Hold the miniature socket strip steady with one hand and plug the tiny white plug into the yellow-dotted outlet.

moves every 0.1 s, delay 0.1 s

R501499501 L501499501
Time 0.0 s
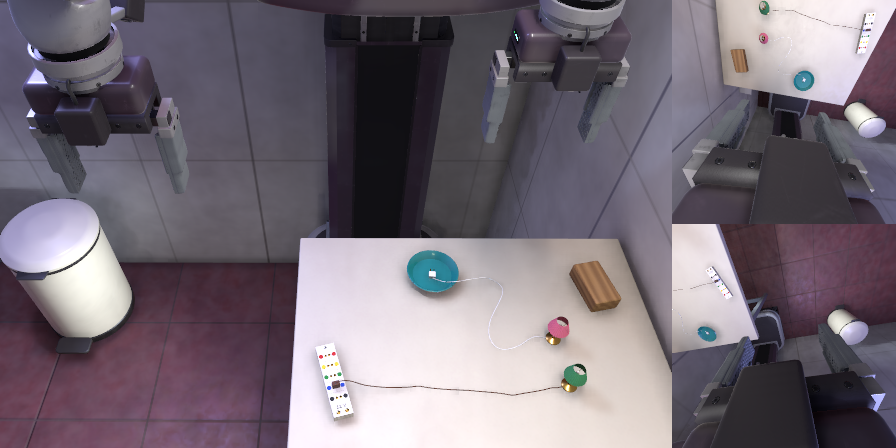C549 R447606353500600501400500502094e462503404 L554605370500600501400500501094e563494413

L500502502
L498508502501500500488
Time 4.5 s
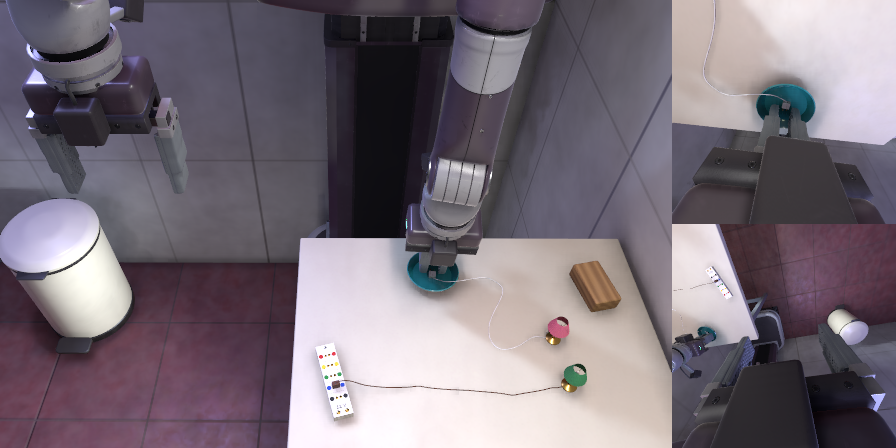C549 R447606353501600501400501502094e462503404 L535676379501598519400500507016e541552384

hold
hold
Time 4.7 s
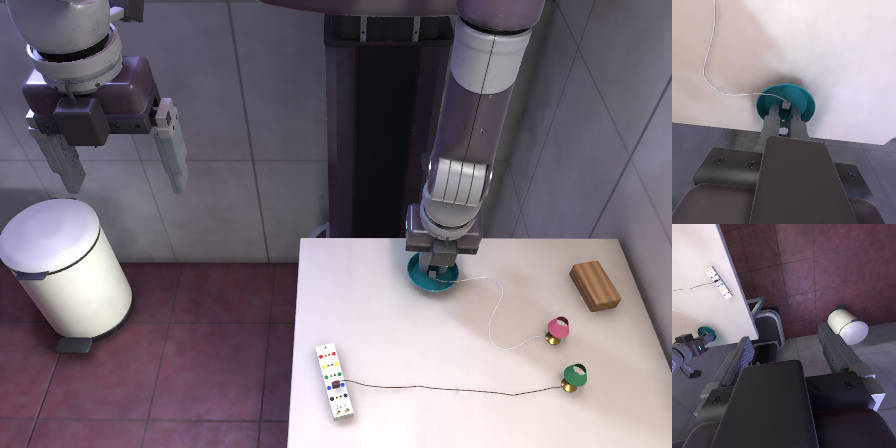C549 R447606353501600501400501502094e462503404 L535676379501598519400500507016e541552384

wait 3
L500499501500500500484
hold
hold
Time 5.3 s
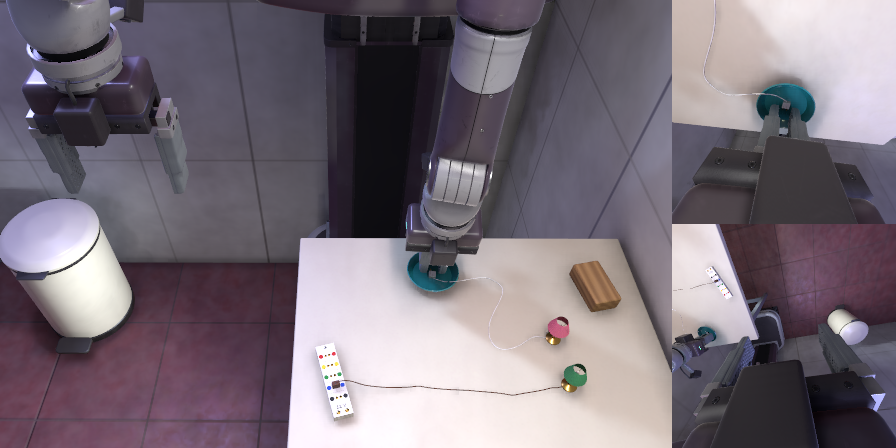C549 R447606353501600501400501502094e462503404 L535676379501598519400500507015e541552384

hold
hold
R503500501500499500500 L501498501
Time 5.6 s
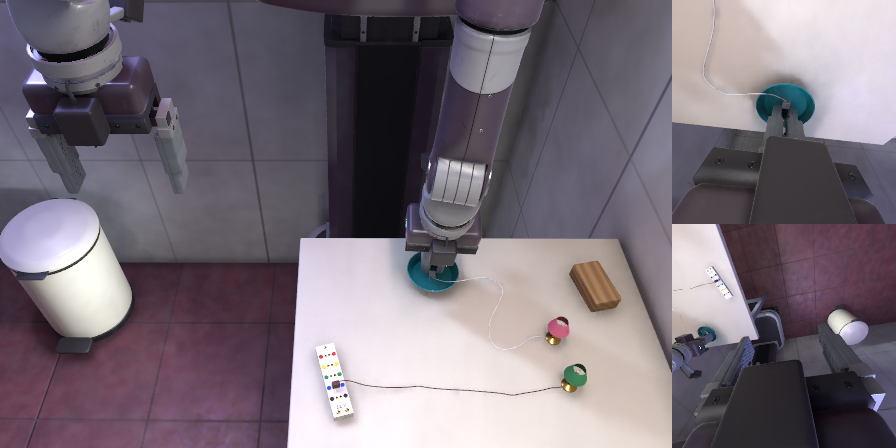C549 R447606353501600501400501502094e462503404 L535676379501598519400500507009e541552384

R505501501500497499494 L501495501
R509503500499493499500 L500491500499500500500
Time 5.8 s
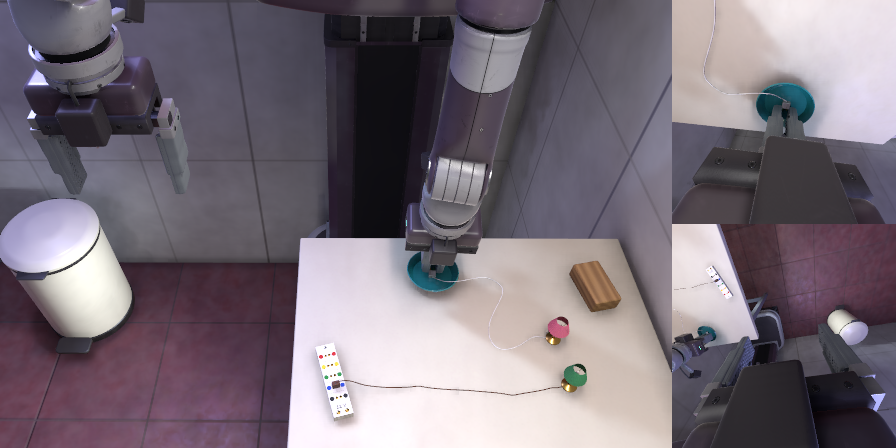C549 R448606353501600501400501500094e462503404 L535675379501598519400500507009e541552385

R514505500499489498490 L499487499497500500500
R518507500499486497500 L497485497494499500500
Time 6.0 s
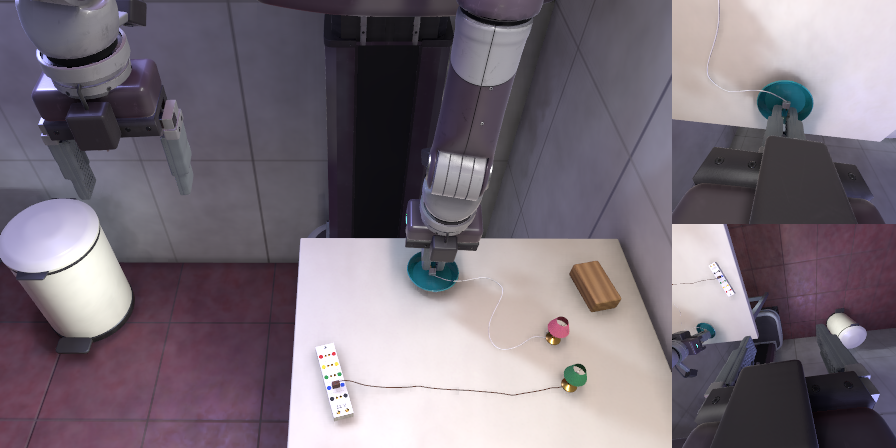C549 R450607353502600500400502494082e462503403 L535673379501598518400500507009e541550385

R520509500499484497494 L495484495491498499500
R521510499499483496500 L494485493489496501500
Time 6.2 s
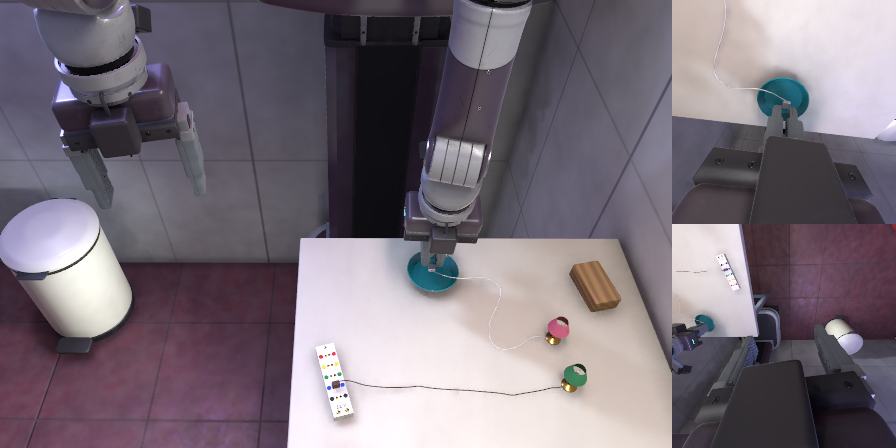C549 R454609353504600500402504482076e464504403 L534670378501599512400501506009e540546386

R522510499499483496495 L492487491487495503500
R522509499498483496500 L492489490487494504500
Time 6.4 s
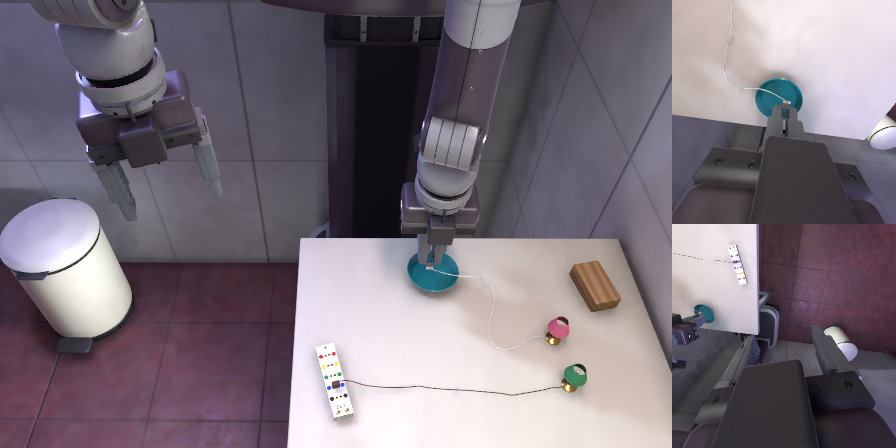C549 R458612352507600501405507470071e465505401 L532667376500600503400500503009e539542388

R522509499498483496494 L491490490487493506500
R521510499499483496500 L491490491487493507500
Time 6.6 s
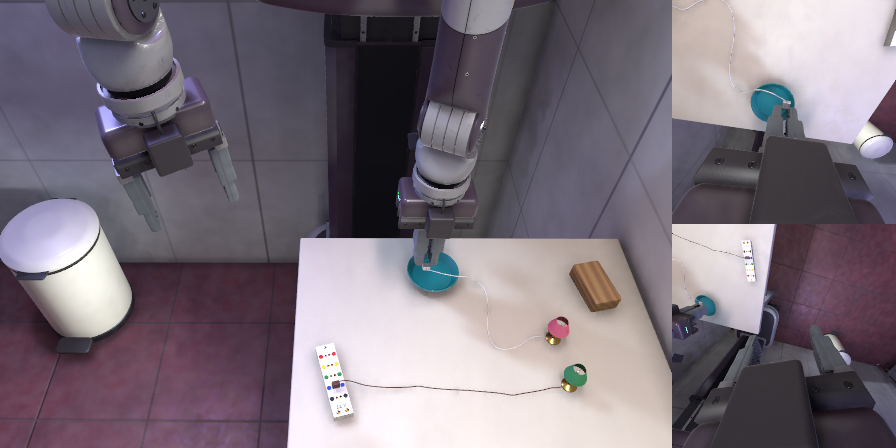C549 R463614352510599500410509457065e466506400 L530665373497600493400497498009e538539389

R521510499499483496494 L490490491487493507500
R522509500499483496500 L490490490488495504500
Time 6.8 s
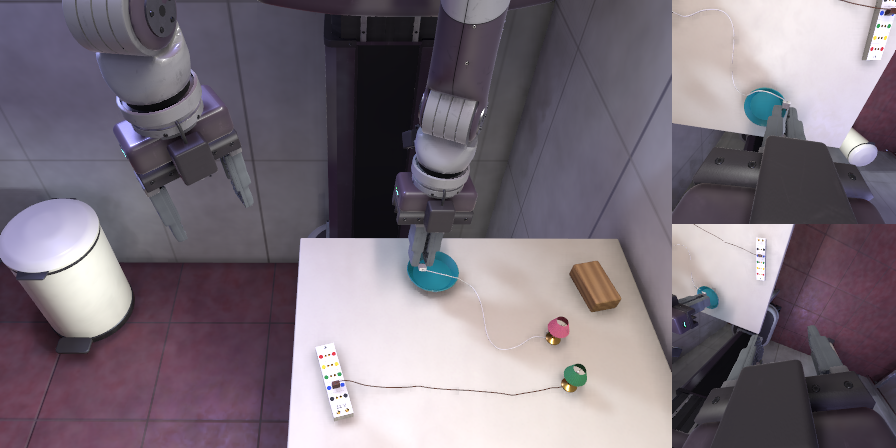C549 R468617351513599502417512445059e467508398 L528663371492598483401491493009e538537391

R522509500499483496495 L491491490488497500500
R521509499498483496500 L491492490487498496500
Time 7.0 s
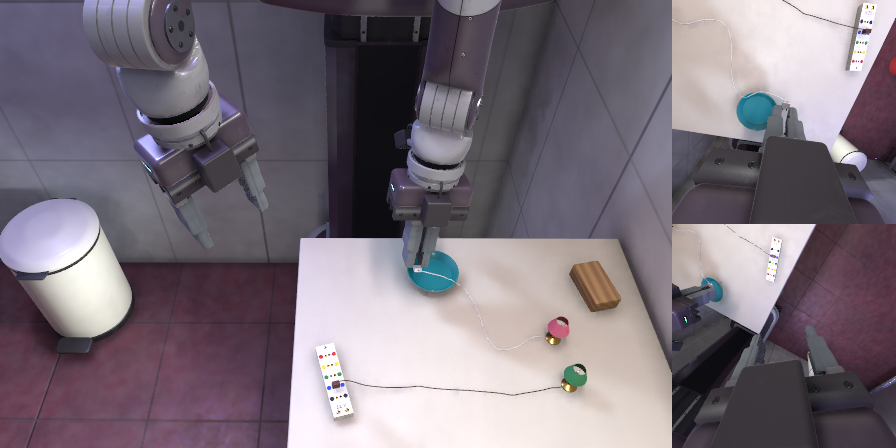C549 R472619351516599503425514435054e469510397 L526661369491596474401488491009e536536392

R521510499498483496494 L491493491486500492500
R521510499499483496500 L491493491486500490500
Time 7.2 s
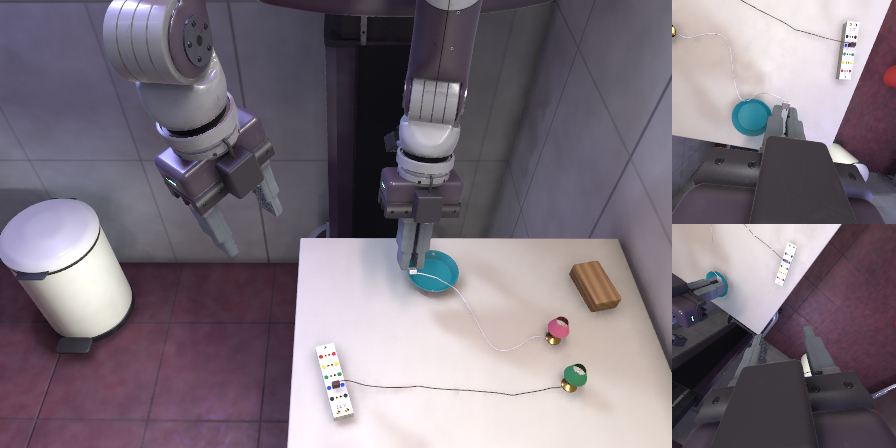C549 R477621351518598504435515425048e471512395 L524659366495593464401491490009e533536394

R521509499499483496494 L492493492486500490500
R521509499498483497500 L492494492486500491500
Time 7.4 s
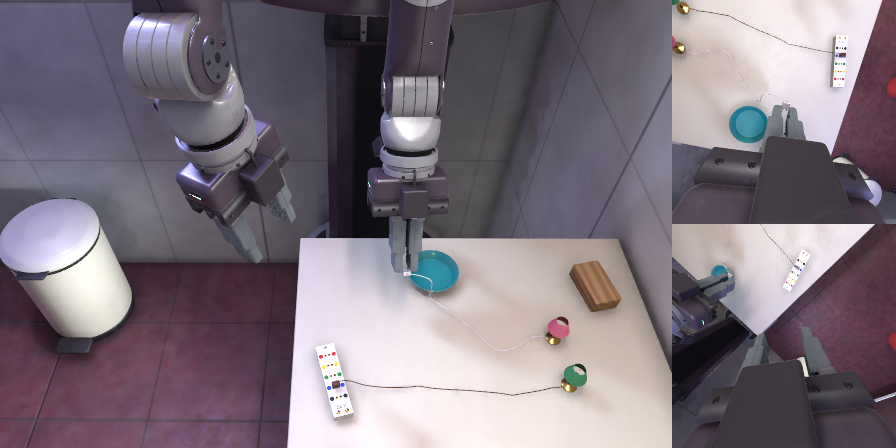C549 R481624350520598506446517417042e472514393 L522658364502589455400498491009e527537397

R522510499498483497494 L492495492485500492500
R522510499499483496500 L492495492485499493500
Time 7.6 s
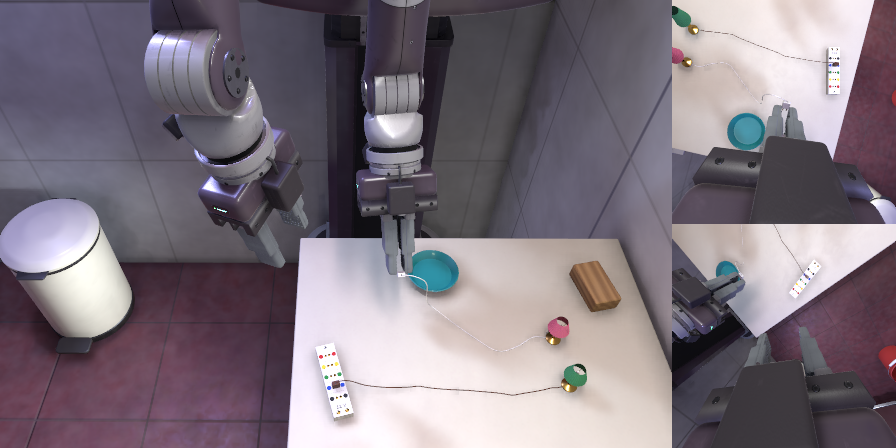C549 R486626350522597508458516411036e474516391 L520656362508584446400504491009e522538400

R522509499499483496495 L492495492485499493500
R522509499498483496500 L492496491484499494500
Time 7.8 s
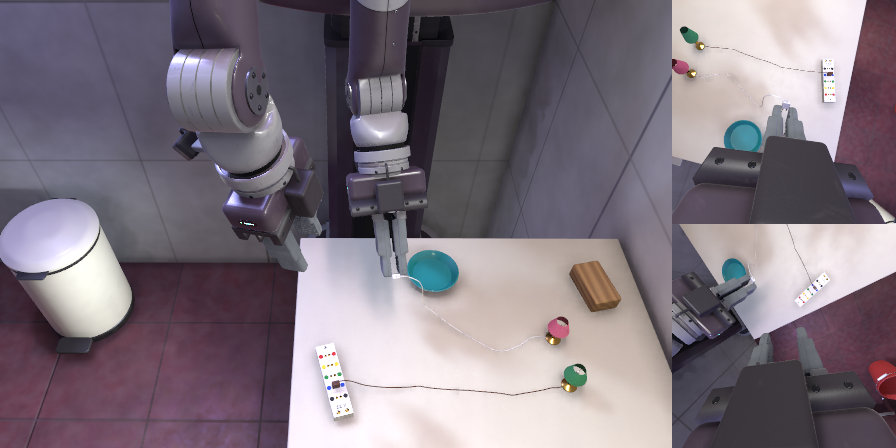C549 R491629349523597511471517406031e477519390 L518655360513576437401508489009e518541403

R521509499498484496494 L493497492483499496500
R521510500499484496500 L493497493483499497500
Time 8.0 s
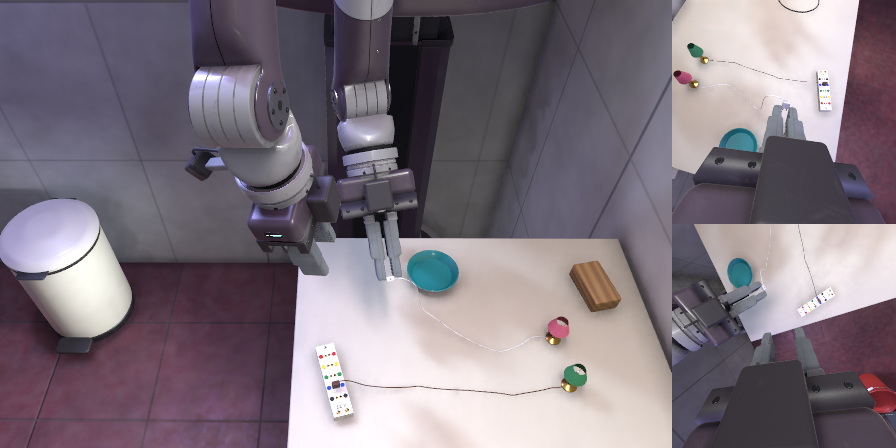C549 R495631349525596513484517403025e479522388 L517655357517568428401512488009e514545405

R522510499499483496494 L492498493483498498500
R521510499498483496500 L492498492484498499500
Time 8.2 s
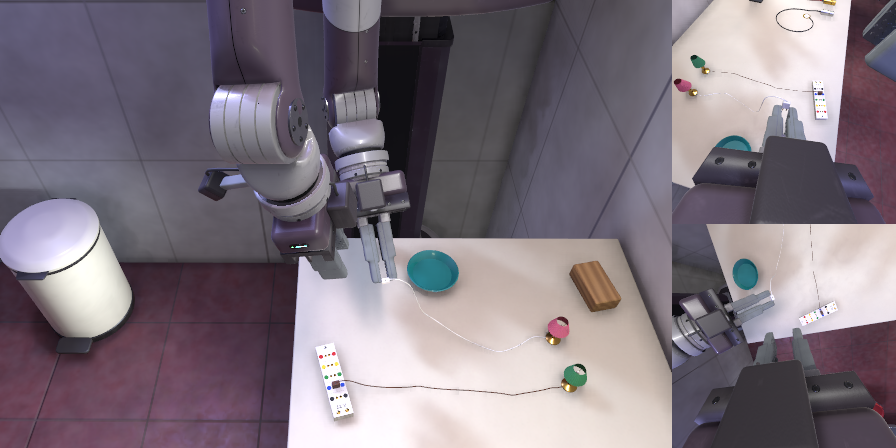C549 R500633349526595515497517401019e481525386 L515654356519558421402512485009e511551408

R521510499498484496500 L493498492484498500500
R519511500499486497500 L493498493483498501500
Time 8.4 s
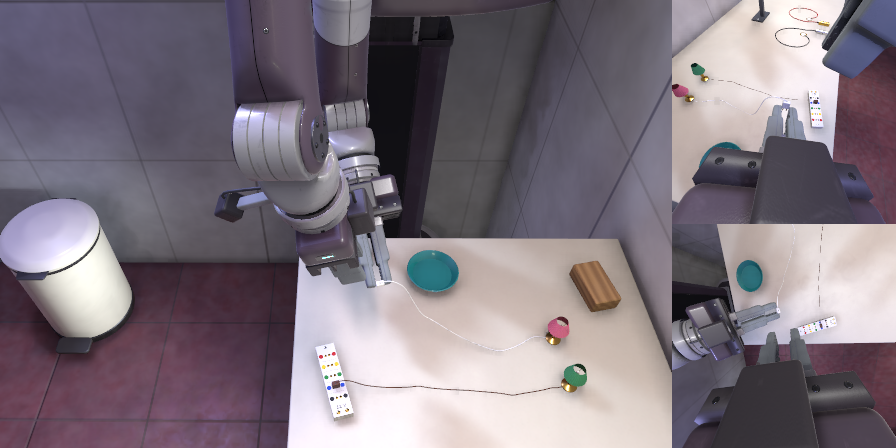C549 R504636348527595518510515402020e484528385 L513654354521548415402511482009e509556410

R516513502499489498500 L493499494483498502500
R511514503499494499500 L495499495485498502500
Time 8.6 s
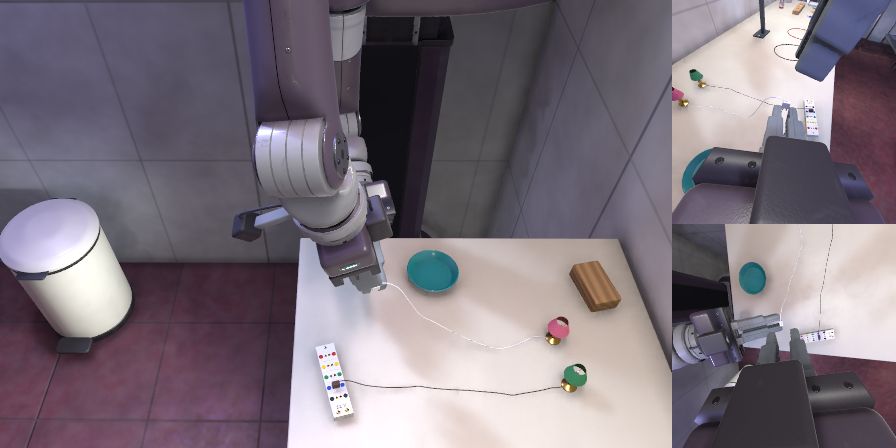C549 R508639348526594520521515403020e486532384 L512653352523536410403508478009e507563411

R508513503499498499497 L496499496487498503500
R505510503 L496499497490499503500
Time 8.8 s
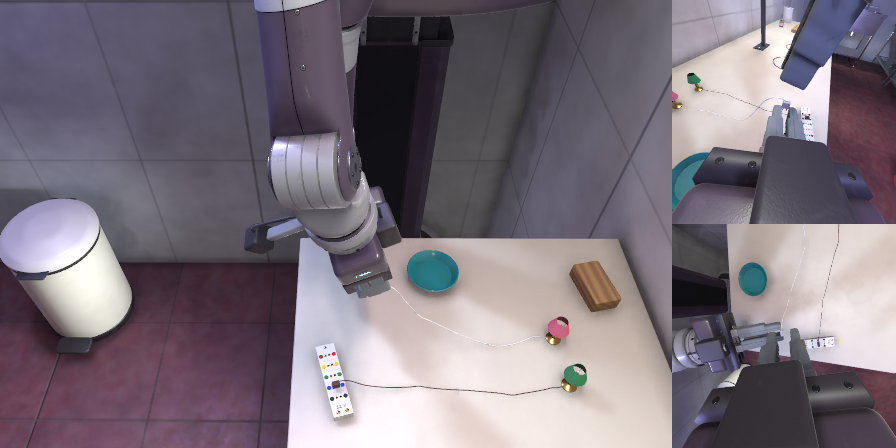C549 R510642349526594521525514404020e488535383 L511653351524527407403504476009e507569413

R503506503500500500500 L497499498493500501500
R502503502 L499500499496500501500
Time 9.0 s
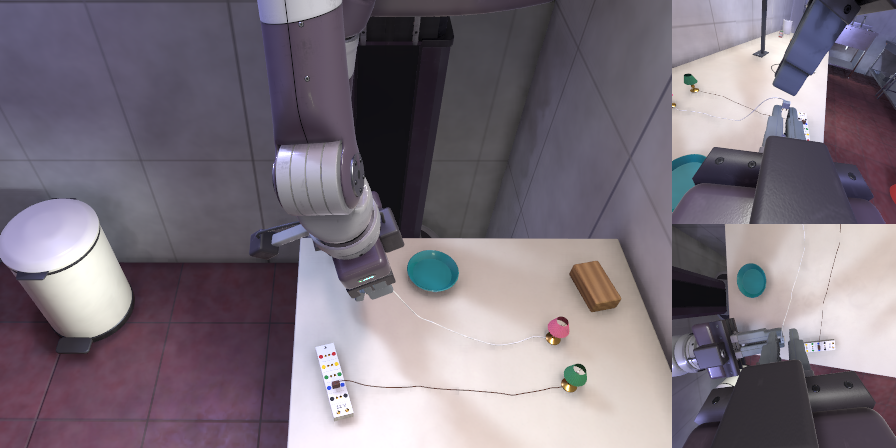C549 R511644349527594520525514404017e488537382 L510653350525521405403501475009e507573413

hold
L501499501500500500500
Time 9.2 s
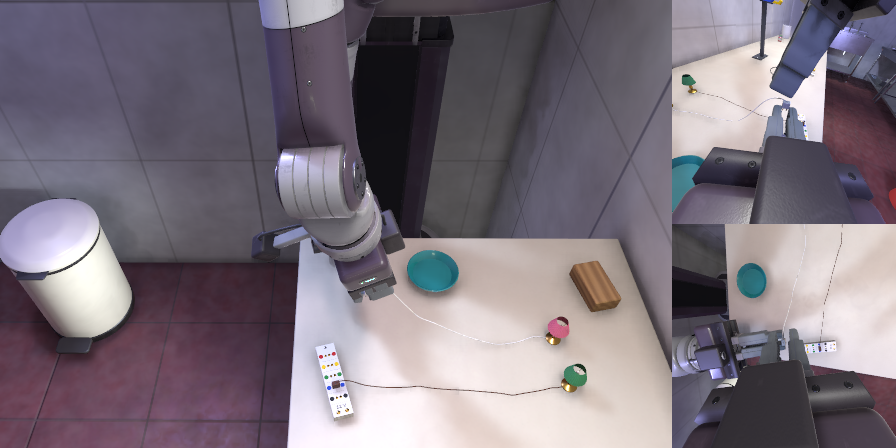C549 R511645349527594521525514404017e489537382 L509653349525519405403500475009e507575414

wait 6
R501499502
R502498502
